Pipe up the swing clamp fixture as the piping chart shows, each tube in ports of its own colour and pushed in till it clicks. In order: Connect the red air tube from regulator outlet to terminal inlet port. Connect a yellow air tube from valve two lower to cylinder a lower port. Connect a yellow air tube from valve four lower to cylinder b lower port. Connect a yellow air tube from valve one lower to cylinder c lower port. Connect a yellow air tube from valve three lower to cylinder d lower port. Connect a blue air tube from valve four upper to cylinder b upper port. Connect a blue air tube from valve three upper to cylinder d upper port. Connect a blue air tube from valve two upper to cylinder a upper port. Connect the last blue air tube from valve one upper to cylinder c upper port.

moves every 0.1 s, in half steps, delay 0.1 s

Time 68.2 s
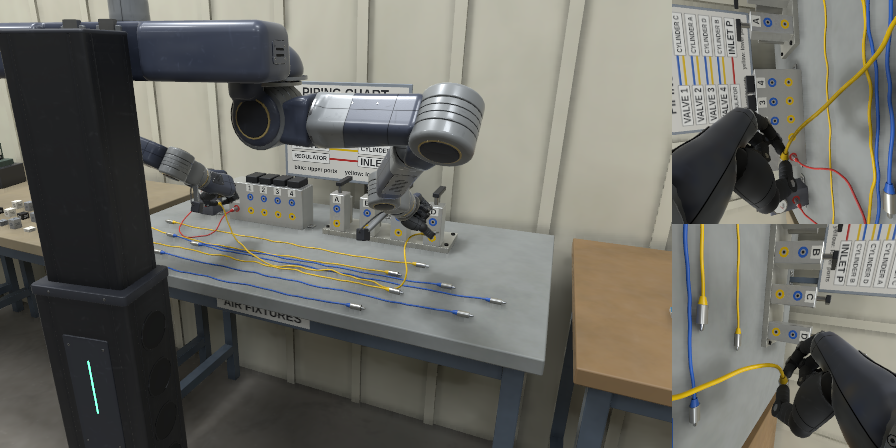C519 R551601522575564518477500597003t517534606i519558607m506545564r490543557l478542552e540525424 L419600579475570567408504462003t518466606i518442607m506455563r490457556l478459551e334539548

R408484544500472500500 L511484508500524496500
R411490547500472500500 L511490510500524496500
R417500553501474502500e522514565 L513500518500524496500
R425508560501472502500e521518576 L516510524502524495500
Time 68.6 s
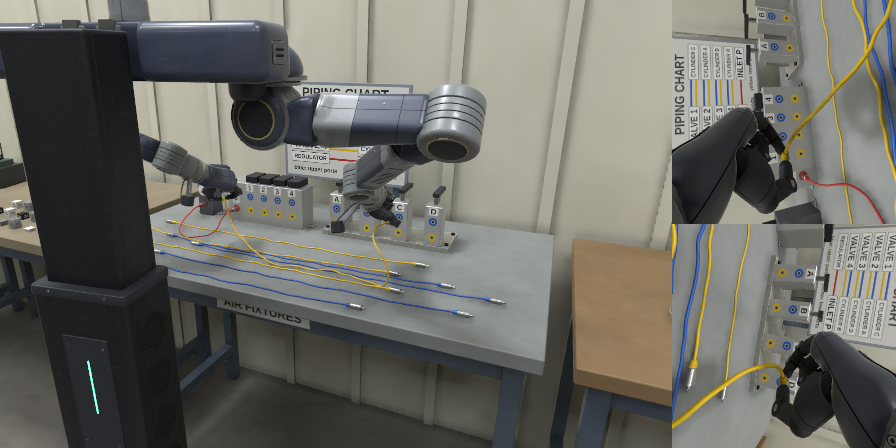C519 R531599533569564533458500591003t517534606i519558607m506545564r490543557l478542552e544527435 L423599582490570570402507479003t518466606i518442607m506455563r490457556l478459551e329533546

R431518568500472500500e520524579 L518518529502524495500t500495498
R435524573500472500500e514526586 L521522534502524495500t500494497i501505497
R435524573500470500500i501495497 L521524534504526494500t500495498
R435526573501470502500t501505498i501494497 L523528534504526494500t501494497
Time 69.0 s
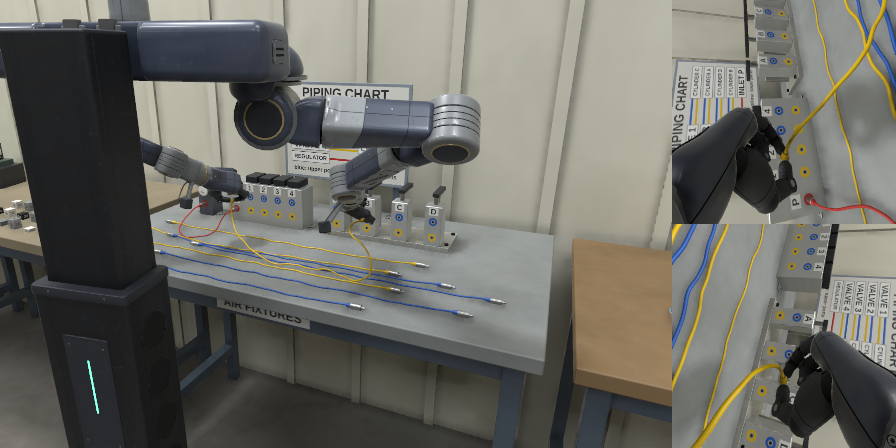C519 R516604550561565547439500579003t517534606i519558607m506545564r490543557l478542552e547532454 L428604589506569572401511498003t517466606i518442607m506455563r490457556l478459551e329536545

R439526571503472501500t501506497i501493496m500500499r500500499 L521526534504526494500t501493497i501506497
R441530568502470499500t501507497l500500499 L520528533503526492500t501492496i502507496
R448530563500468500500t501508496i501492495 L519532531503528492500t501491496i502508496l500500499
R455532559500466500500t502509496i502491495 L519534531503530492500t501490495i502509495
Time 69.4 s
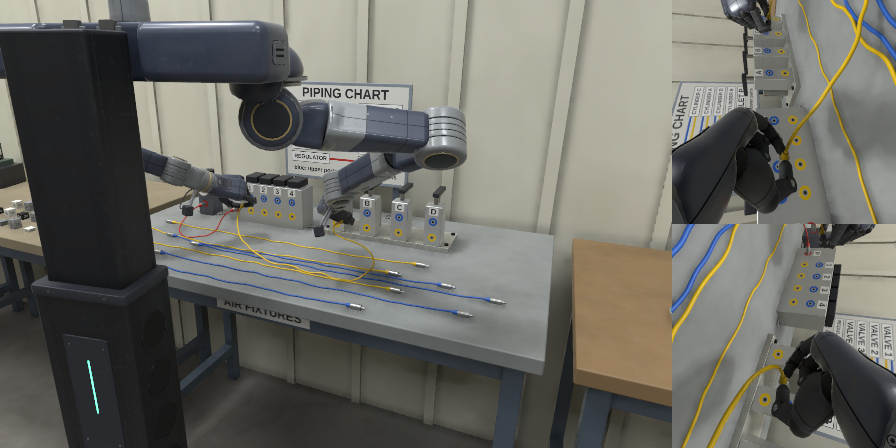C519 R503611566549564559423500563003t517534606i518558607m506545563r490543556l478542551e546538470 L434610597524567571403515518002t518466606i519442607m506455563r490457556l478459551e330546543

R463536553501466502500t501509496 L516536530503530492500i501509495
R470536550501468502500r500501500 L516536530503528492500
R482532546503474501500 L517532532503522492500
R492526544502480499500 L517526532502516495500t500494497i500506496
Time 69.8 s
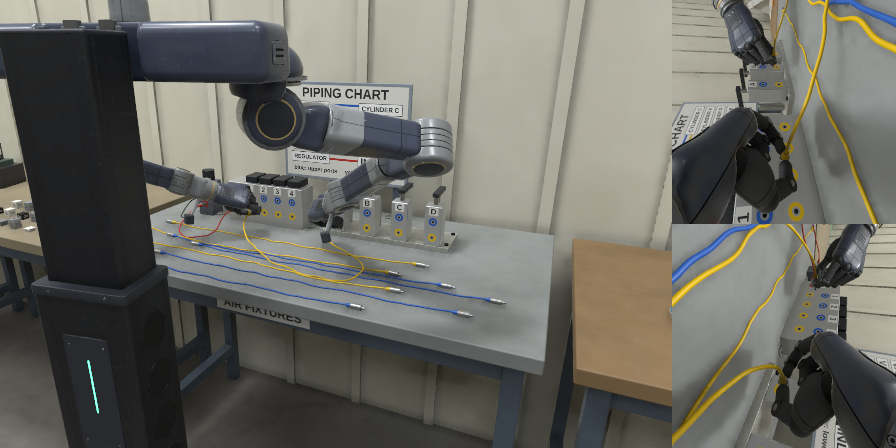C519 R496619578533564569410500544002t517534606i520558607m506545563r490543556l478542551e542545478 L438618604541563566410520538002t518466606i519442607m506455563r490457556l478459551e336558542

R502516537500488500500 L516518528501510497500t500496498i500504498
R505508529500494500500t501508497i500493496 L512510525501506497500l500500501
R506504517t501505498i500495497 L507502519
R504498509t501504499i500496498 L504498509
